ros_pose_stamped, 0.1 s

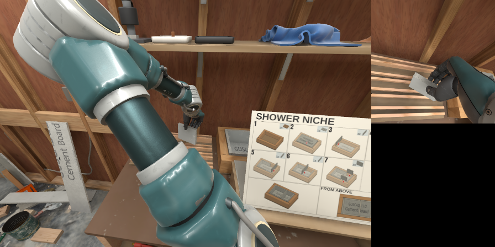R 305 -595 221, 22 -1 -98, -5 -100 0, 9, tips 15 33 124, 21 58 126, 4 57 125, -12 55 122, -27 53 110. Base. Head -66 33. Camera 89 -86 597, 34 -76 -55, -91 -41 0
pose: {position: {x: 0.3051, y: -0.5951, z: 0.2213}, orientation: {x: 0.994, y: -0.025, z: 0.110, w: 0.005}}
gripper: {position: 0.0094}
thumb: {thumb_x: 0.0153, thumb_y: 0.0331, thumb_z: 0.1244}
index: {index_x: 0.0208, index_y: 0.0578, index_z: 0.1258}
middle: {middle_x: 0.0037, middle_y: 0.0572, middle_z: 0.1249}
ring: {ring_x: -0.0124, ring_y: 0.0551, ring_z: 0.1220}
little: {little_x: -0.0273, little_y: 0.0535, little_z: 0.1096}
base: {forward: 0.0000, left: 0.0000, turn_left: 0.000}
head: {pan: -1.152, tilt: 0.576}

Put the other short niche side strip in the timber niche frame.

pose: {position: {x: 0.2695, y: -0.6230, z: 0.2217}, orientation: {x: 0.988, y: -0.107, z: 0.109, w: 0.013}}
gripper: {position: 0.0000}
thumb: {thumb_x: 0.0152, thumb_y: 0.0393, thumb_z: 0.1228}
index: {index_x: 0.0211, index_y: 0.0545, index_z: 0.1247}
middle: {middle_x: 0.0038, middle_y: 0.0557, middle_z: 0.1249}
ring: {ring_x: -0.0121, ring_y: 0.0535, ring_z: 0.1210}
little: {little_x: -0.0273, little_y: 0.0540, little_z: 0.1095}
base: {forward: 0.0002, left: 0.0001, turn_left: 0.000}
head: {pan: -1.151, tilt: 0.577}
